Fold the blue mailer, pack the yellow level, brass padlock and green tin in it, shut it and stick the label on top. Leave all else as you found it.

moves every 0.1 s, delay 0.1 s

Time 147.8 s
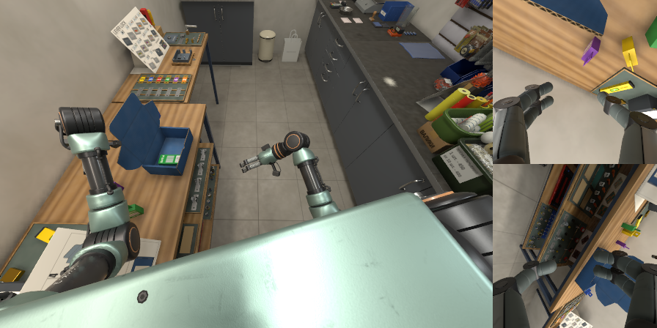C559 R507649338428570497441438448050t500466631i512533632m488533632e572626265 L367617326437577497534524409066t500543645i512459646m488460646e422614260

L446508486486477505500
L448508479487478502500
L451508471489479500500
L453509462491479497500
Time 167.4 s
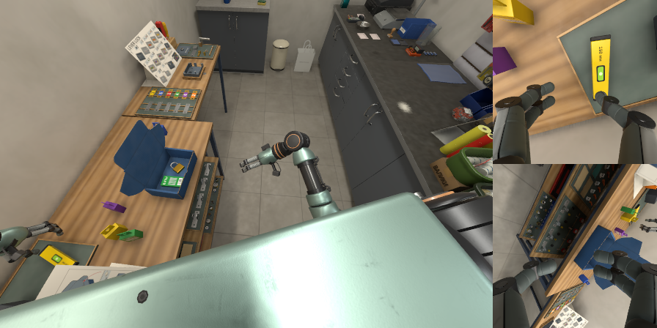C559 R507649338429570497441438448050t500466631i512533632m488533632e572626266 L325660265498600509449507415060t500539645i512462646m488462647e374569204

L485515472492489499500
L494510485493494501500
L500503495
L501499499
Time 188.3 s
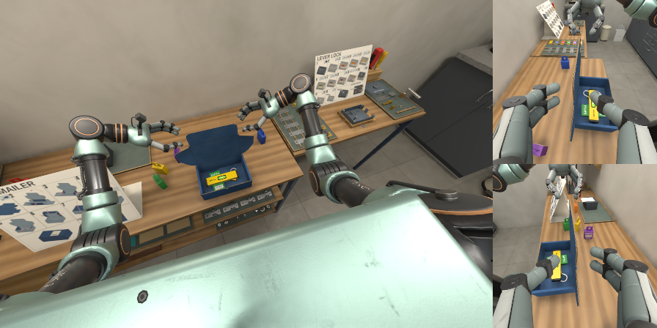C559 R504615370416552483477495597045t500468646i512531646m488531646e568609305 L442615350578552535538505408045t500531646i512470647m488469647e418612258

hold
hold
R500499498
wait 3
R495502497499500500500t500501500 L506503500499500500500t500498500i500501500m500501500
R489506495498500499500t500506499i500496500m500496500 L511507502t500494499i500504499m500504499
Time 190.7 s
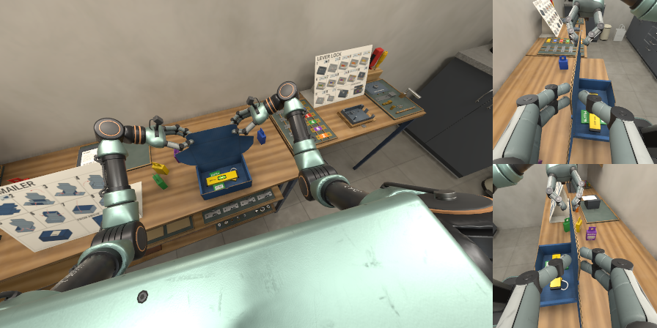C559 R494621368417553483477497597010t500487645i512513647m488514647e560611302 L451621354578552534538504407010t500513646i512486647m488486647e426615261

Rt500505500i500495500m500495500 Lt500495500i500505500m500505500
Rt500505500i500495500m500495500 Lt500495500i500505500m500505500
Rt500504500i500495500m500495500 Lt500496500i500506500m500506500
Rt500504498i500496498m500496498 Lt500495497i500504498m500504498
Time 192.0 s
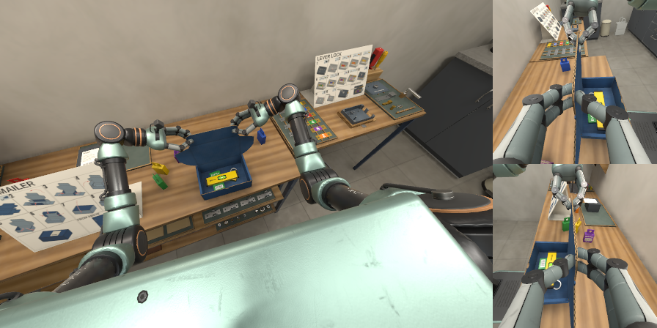C559 R494621366416552485472481594000t500494644i512508646m488507646e561613300 L451621353577552537532520407000t500507645i512492646m488494646e427616258

R503500493518496504500 L502500493517505507500
R503500492518496504500i500479489m500484492 L502500492517504507500
R503501491518497504500 L502501491517503507500i500522489m500515492
R503502491518497505500 L502502491518502507500
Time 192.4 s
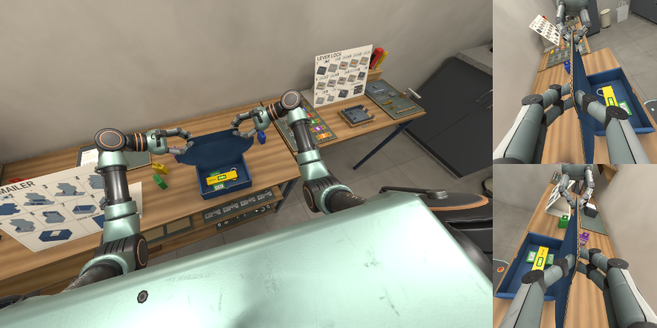C559 R495622364413550493468457584000t500493645i512510646m488505645e564616294 L452622351575550544522543413000t500507645i512491647m488495646e428619252

R503503491518498505500 L502503491518502507500
R503504492518499505500 L502504491517502506500
R503505492518499505500i500477489m500486493 L502505491517501506500
R503506492518499505500 L502506491518501506500
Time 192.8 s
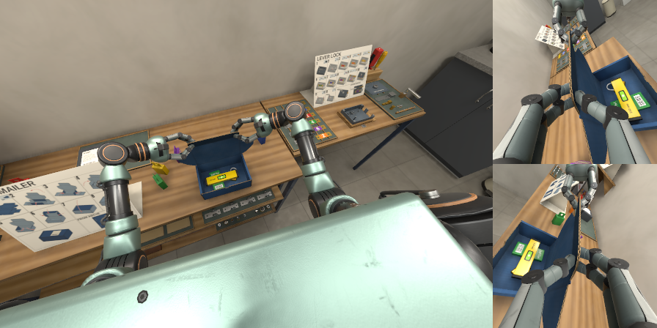C559 R496623361410544502470435569000t500494644i512510646m488505645e569620286 L453623348572544554515565426000t500507645i512490647m488495646e429622243

R503507492518500505500 L502508491518501507500
R503509492518500505500 L502509491518500507500
R503510493519500504500 L502510492517500507500
R502511494518499504500 L501511494517501507500
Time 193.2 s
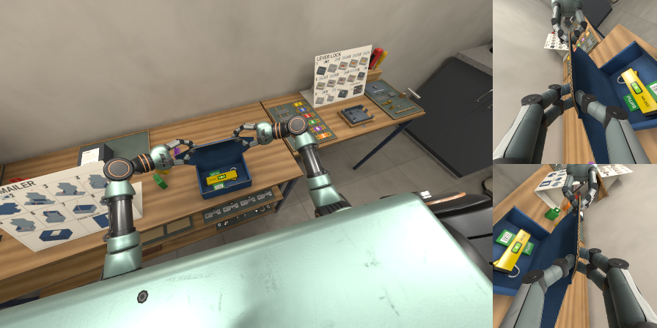C559 R497625359407535512476417550000t500494644i512510646m488506646e573623277 L453625345569535564508583445000t500507645i512490647m488495646e431625233

R502511496518499503500 L501511495517502508500
R501511497518498502500 L501512496516502508500
R501511497518498501500 L500512497515502509500
R501511498518498501500 L500512497515502509500
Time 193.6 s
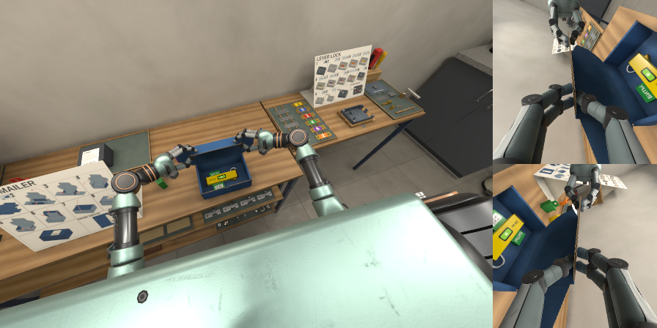C559 R497629357405526519480406526000t500494644i512509646m488507646e575625270 L454629343567525570498595468000t500507645i512491646m488494646e433626226

R501511498518498501500m500483491 L500512497515502509500
R501512499518498501500 L500512498515501510500
R500511501518499501500 L499512500515501510500
R500511502518499501500 L499512501515501510500
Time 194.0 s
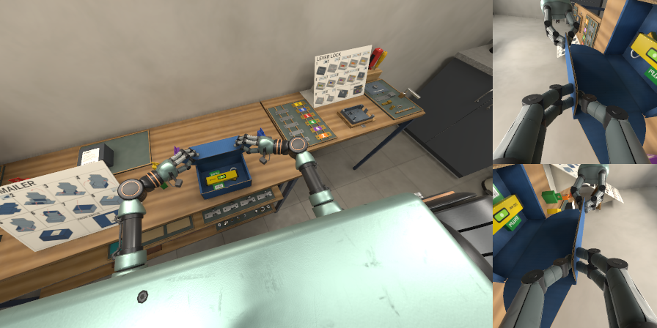C559 R498633356404518522481402499000t500493645i512508646m488507646e575625267 L454633343566518573484598490000t500507645i512492646m488493646e435626223

R500511502518499501500 L499512501515502510500
R499511503518499501500 L499512502515501509500
R499511504518499501500 L498512504515501509500
R499511505518499501500 L498512505515501509500
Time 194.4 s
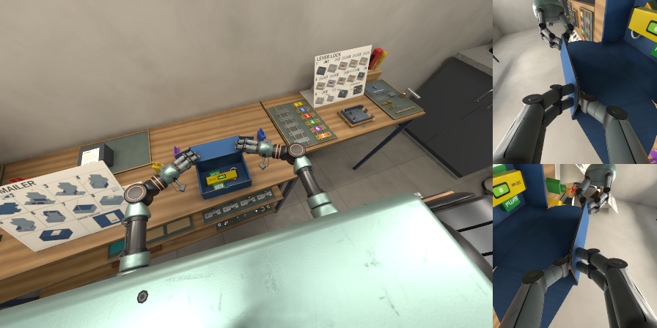C559 R497637357403509524484405473000t500493645i512508646m488507645e573626267 L454637344565509576471595513000t500507645i512492646m488493646e437627223

R499511505516500501500 L498512505514501509500
R499508503510500500500 L498509503508500506500
Rt500524485i500481490m500482492 L499506501502500502500
R500503500
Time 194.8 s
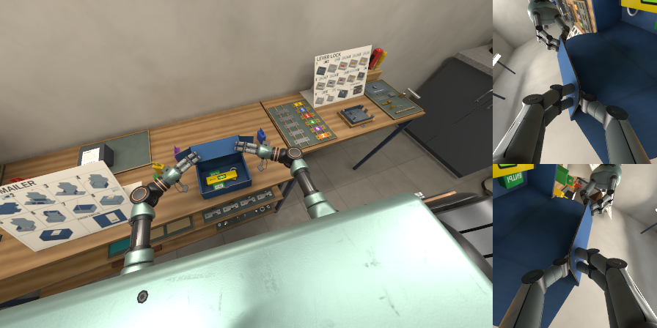C559 R497640359403501525486413452000t500493645i512507646m488508645e571626269 L453640346565501576461586532000t500507645i512493646m488492646e437627226

hold
hold
R501499498492500499500t500513494i500490496m500491497 L500501498492500497500t500487494i500510496m500510497
R502496496485500498500t500501500i500499500m500499500 L501497496486500493500t500501500i500501500m500501500
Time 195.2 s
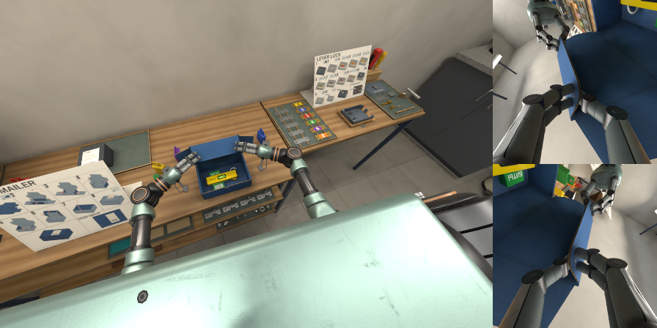C559 R497640360403501525486413452000t500493645i512507646m488508645e571626269 L453640346565501576461587532000t500507645i512493646m488492645e437627226

R502494495482500498500t500499500i500502500m500501500 L501495494484500492500t500501500i500499500m500499500
R502492494481500498500t500501499i500500499m500499500 L502493494484500491500m500501500
R502491495482500499500t500500499i500501500m500501500 L502492495484499491500t500500499i500499499m500500499
R502491496483500499500t500501499i500499500m500499500 L501491495485499491500t500499499i500501499
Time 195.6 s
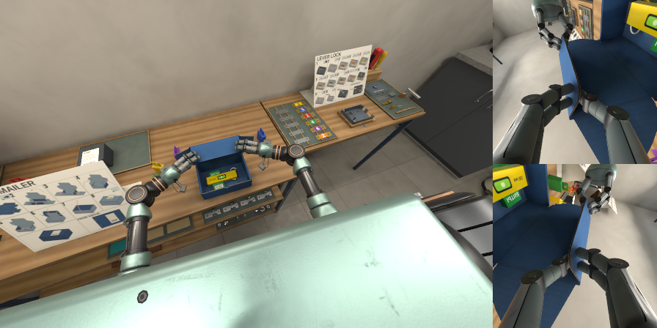C559 R498638357404510524484405475002t500491646i512509646m488510646e573626266 L454638343565510576472595512002t500509646i512490647m488490646e437626223

R502491497483501499500t500492499i500508500m500507500 L500491496485499490500t500509500i500493500m500493500
R503490497483501499500t500493500i500505500m500505500 L499490496485499490500t500506500i500495500m500494500
R504490497483501499500t500490500i500511500m500511500 L498490496486499491500t500509500i500490500m500491500
R504489497483501499500t500495500i500506500m500506500 L498490495486499491500t500504500m500495501
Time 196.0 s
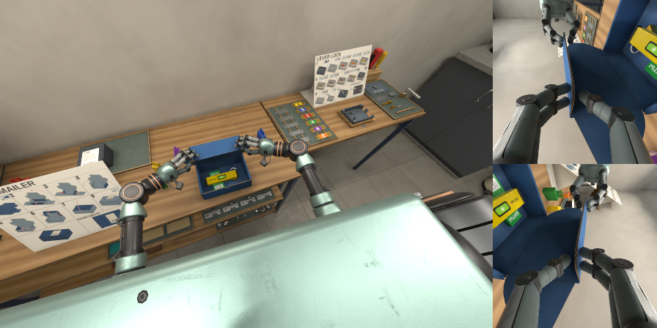C559 R499634356404517522482402500014t500484645i512515647m488515646e575625266 L453634342565517574485598490014t500515645i512485647m488484646e435626221

R505489498483502500500t500495500i500506500m500505500 L497489495486499491500t500506500i500491499m500496500
R508489498484502500500t500495500i500504500m500503500 L494488494486498491500t500505500i500496500m500497500
R510488498484502500500m500503500 L492488492486498491500t500505500m500497500
R512488498484502500500t500495500i500503500m500504500 L491488491487498491500t500505500i500498500m500495500
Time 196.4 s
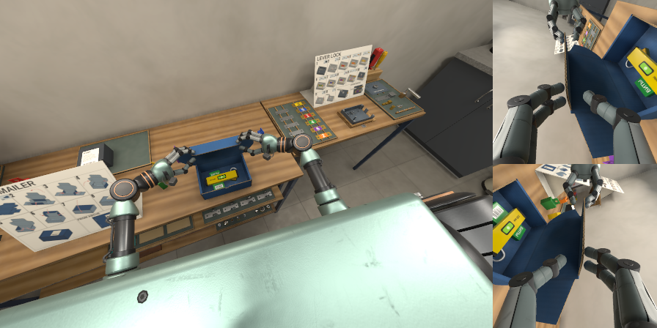C559 R502630355405523520482405524027t500478645i512522647m488521646e579624267 L452630340566524571499595470027t500522645i512476646m488479646e431626221

R515487498484502500500t500496500i500503500m500504500 L489488490487498491500t500504500i500498500
R517488499485503499500 L487489489487497492500t500503500
R514492502485503494500 L487492494485497495500
R510498507484503489500i500501500 L487497500482496499500
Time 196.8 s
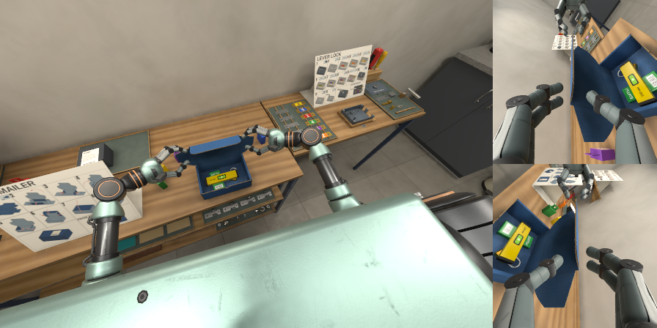C559 R508626355406529518482413546035t500473645i512525647m488525646e587622270 L447626336567530568511587452035t500526645i512475646m488475646e422623219

R507502516481505485500 L484501510476495501500
R507505523478507482500t500498500i500503500m500502500 L481504516471493501500t500502500i500497500m500497500
R506505526476510480500 L479505519469491501500
R506506526476513480500t500498500 L479507518468489502500t500502500
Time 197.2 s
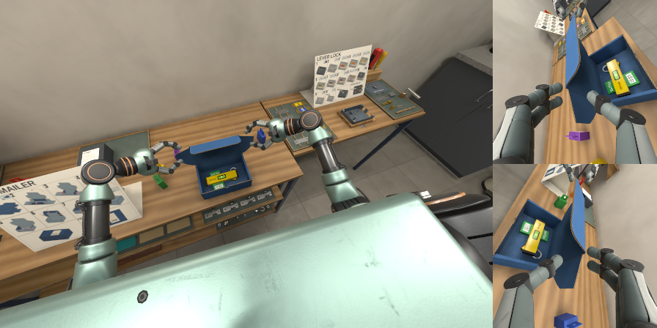C559 R511628363417554512469436570038t500472645i512527647m488527646e584620281 L439628340561553558516564425037t500528645i512473646m488473646e418621229

R507507521477514481500 L482508513469488502500
R507507516477514482500t500498500i500501500m500502500 L486507508470488502500t500502500i500499500m500499500
R506508509479514485500 L491508503475487502500
R504509503483512489500t500499500 L495509500481487502500t500501500
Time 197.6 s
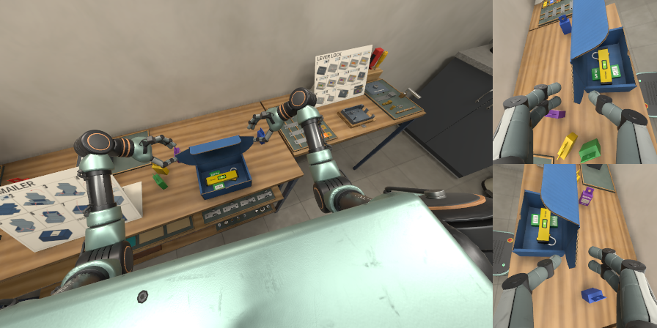C559 R515632371436577504473472592041t500470645i512528647m488528646e572616295 L432632345551576539529527408041t500530645i512471646m488472646e420618249

R502506500490507494500 L499506498489492502500
L501501498496497501500
hold
hold
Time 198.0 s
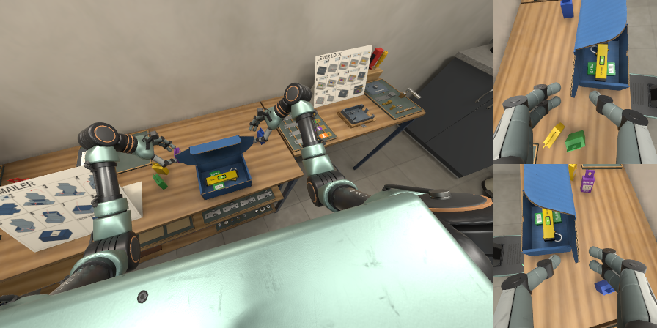C559 R515634371443582500479486597042t500470645i512529647m488529646e567613299 L431634345546582533538515409042t500530645i512471646m488471646e423617254

R496506498501500499500t500503500i500498500m500497500 L504506501501501500500t500497500i500502500m500502500
R491513498t500505499i500496499 L508512504t500495499i500503500m500503500
R489516498t500503500i500497500 L510515505t500497500
R490514499t500503500i500497500m500498500 L509514505t500497500i500502500m500502500
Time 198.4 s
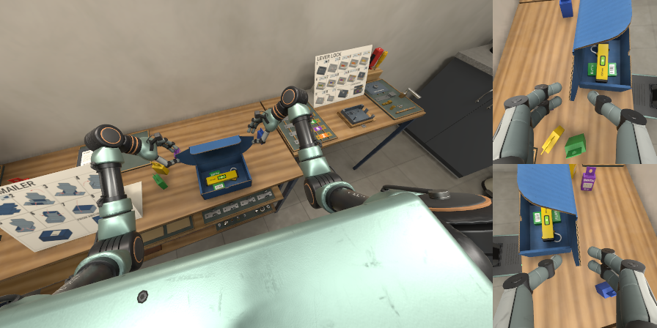C559 R513638371443582500479485597037t500473645i512526646m488527646e565614298 L433638346547582533537516409037t500527645i512473646m488473646e425617255

R491513499t500509498i500493499m500493499 L509514504t500491498i500507499m500507499
R492512499t500504500i500496500m500496500 L508512504t500496500i500504500m500504500
R495507499t500500501i500500501m500499500 L505507502t500499500i500501500m500501500
R498502499t500506499i500495499m500495499 Lt500492498i500506499m500506499
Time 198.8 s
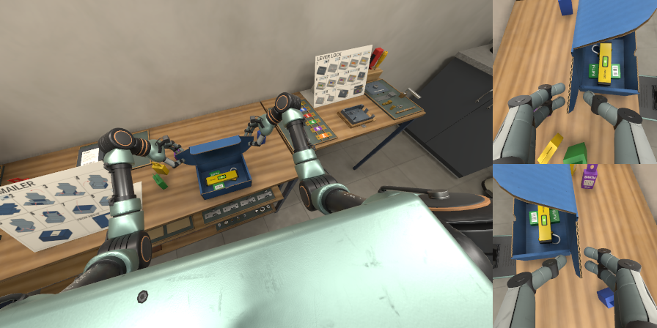C559 R509644371443582500479485597026t500479644i512522646m488522646e561615296 L437644348547582533537515409026t500521645i512478646m488478646e430618255

Rt500500501i500499500m500499501 Lt500501501i500501501m500501501
R500499498t500504499i500496499m500497500 Lt500496499i500504499m500503499
Rt500501501i500498501m500499501 Lt500500502i500501501m500501501
Rt500504501i500496501m500496501 Lt500497501i500504500m500504500
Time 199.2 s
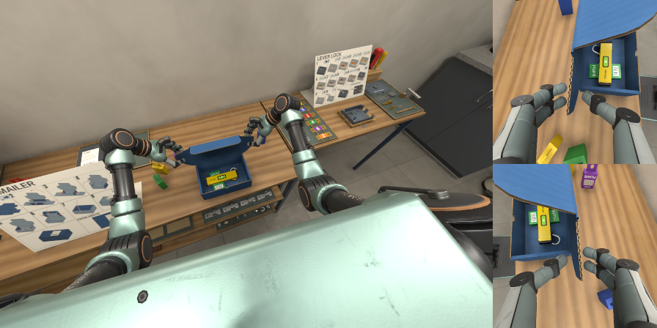C559 R509644371443582500479485597022t500481645i512519646m488520646e561615296 L437644348547582533537516409021t500519644i512481646m488480646e430618255

Rt500503501i500496501m500496501 Lt500497501m500503501
Rt500505500i500495500m500495500 Lt500495500i500505500m500504500
Rt500506500i500494500m500494500 Lt500495500i500504500m500504500
Rt500505500i500494500m500494500 Lt500495500i500504500m500505500
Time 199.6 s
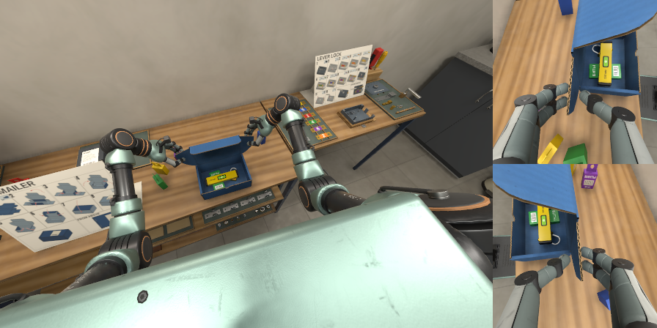C559 R509644371443582500479485597013t500485646i512515647m488516647e561615296 L437644348547582533537516409013t500514645i512485646m488484646e430618255

Rt500505500i500494500m500494500 Lt500495500i500505500m500505500
Rt500505500i500499500m500494500 Lt500495500m500505500
Rt500505500i500500499m500494499 Lt500495500i500505500m500505500
Rt500503498i500496498m500497498 Lt500496500i500505500m500505500
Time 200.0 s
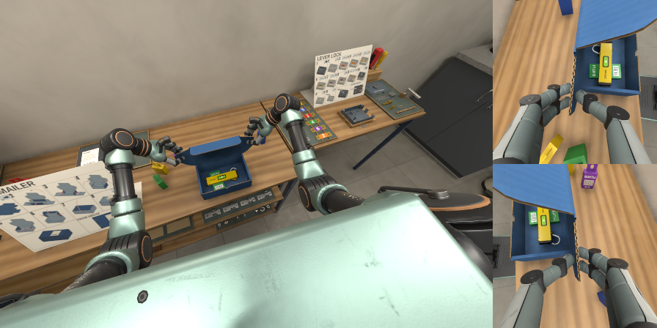C559 R509644371443582500479485597001t500491646i512510647m488510647e561615296 L437644348547582533537516409002t500509646i512490647m488489647e430618255

Rt500510494i500490496m500491495 Lt500499500i500501500m500501500
Rt500517490i500484494m500485493 Lt500491496i500506497m500507497
Rt500519489i500484493m500484492 Lt500483491i500512494m500512494
R501498499500502500500 L501499499500499499500t500479487i500515492m500516492
R501498496497507501500m500485493 L501499496498494497500t500480488
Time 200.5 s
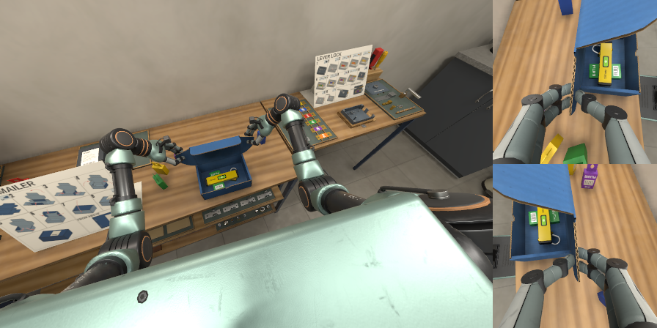C559 R509644371443582500479485597000t500493644i512508646m488508646e561615296 L437644348547582533537516409000t500507646i512491646m488491647e430618255

R502498492494513502500 L502498493496487495500i500516493m500516493
R502498490492516502500 L504498491495484494500m500516492
R501498489492517502500 L504499491494484494500i500515493m500517492
R500499490492517502500 L505499492494484494500
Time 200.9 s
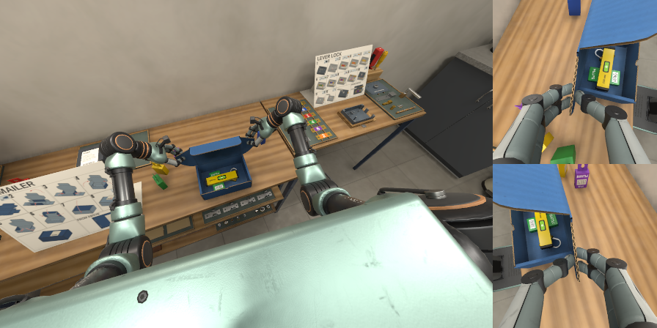C559 R509644369442581503495492600000t500493644i512507646m488508646e562617292 L437644346546581536552509415000t500506645i512492646m488491646e430620251

R498499490491517503500 L506499493494484493500
R497499491491517503500 L507499493495484493500
R496499491491517504500 L508499493495484493500
R495499490491517504500 L509499494495484492500
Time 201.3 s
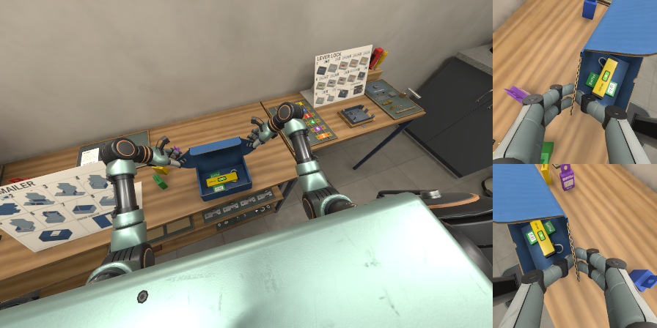C559 R509644366441580508520505598000t500493644i512506646m488509646e564620287 L439644344544580540570497429000t500506645i512493646m488491646e432622247

R494499490491517504500 L509499495495484491500
R493499491490516504500 L509500496495485491500
R493499491490516505500 L510500497495485491500
R493500492491516505500 L510500497495485491500
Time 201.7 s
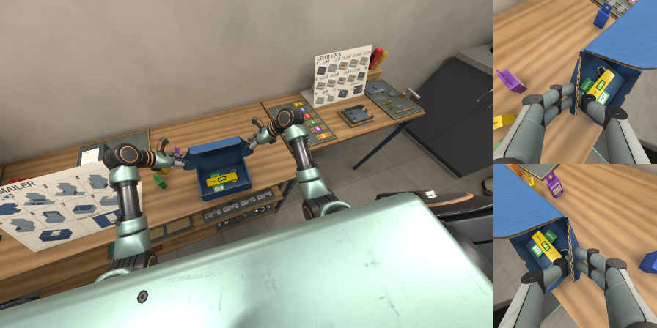C559 R508644363440579512543519589000t500493645i512507646m488508646e563622283 L442644342543579544584483448000t500506645i512492646m488492646e435624244

R492500493492516506500 L510500497496484491500
R492500493492516506500 L510500498496485491500m500515494
R491500493492516506500 L510500499497485491500
R491500494492516507500 L510500500497485491500
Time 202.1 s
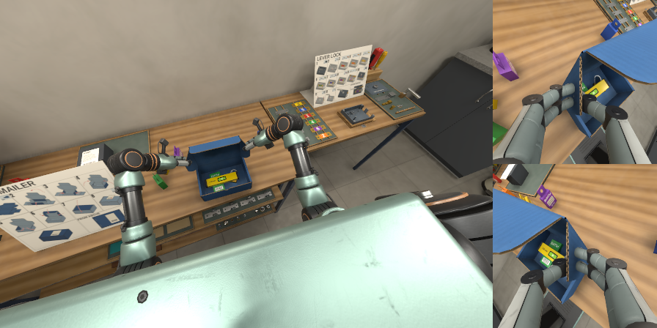C559 R506644361438577518560532573000t500492645i512507646m488508645e562624277 L445644341542577548590470469000t500507645i512493646m488492645e439625240

R491500495492516508500m500486495 L510500500497485490500
R490500495493516509500 L510500500498485489500
R490502494494515509500 L510501500499485489500
R494507487502508509500 L510503497502488491500t500477487i500513494
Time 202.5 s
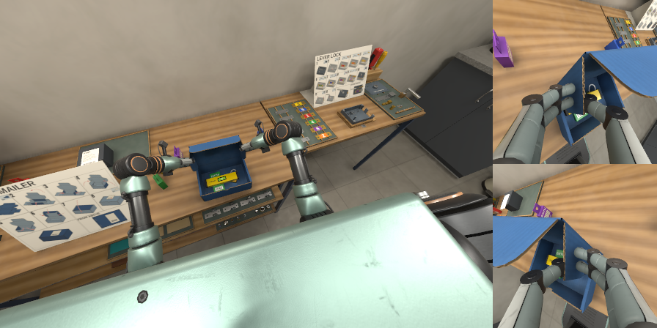C559 R503644359437573526573544553000t500490646i512507646m488509646e560625271 L448643342539574555591458492000t500509646i512492646m488491646e444626237

R498512480510502510500 L511505494505490492500
R501516476515499510500 L512509489511495495500
R502518478516498509500t500522488i500484493m500482492 L512511485515499499500
R501520481517498508500 L511512484517501501500i500515494m500521491
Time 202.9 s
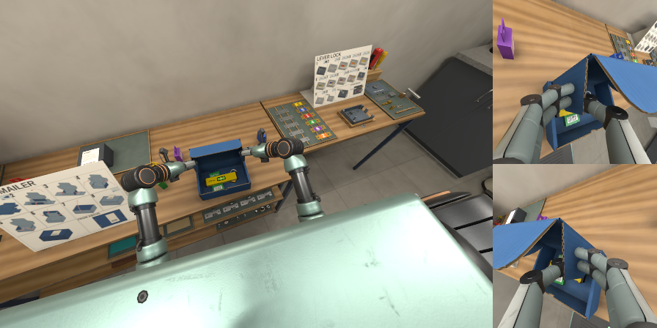C559 R503646354433562540573544552002t500490646i512508646m488511647e563627256 L450645339534567566589454502002t500508646i512491646m488488647e452627227

R501521483517497508500 L510513486517502501500
R501522484517497508500 L509514487518503502500
R500523487516496507500 L508514489517503502500
R500524488517496506500 L508515489517503502500
